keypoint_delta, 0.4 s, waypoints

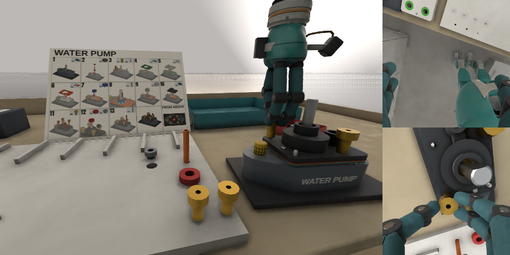R 155 75 301, 1 100 -1, -11 0 -99, 17, tips 0 -16 144, 12 18 146, -12 17 146. L -355 -209 -18, 0 100 0, 88 0 48, 126, tips 0 75 145, 12 -74 147, -12 -74 147. Base. Head -29 18. Camera 189, 0 31 95, 100 0 0

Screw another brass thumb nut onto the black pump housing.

R502499499514500473486501526t500512495i500490497m500489497 L500500500 B500500500 E501499
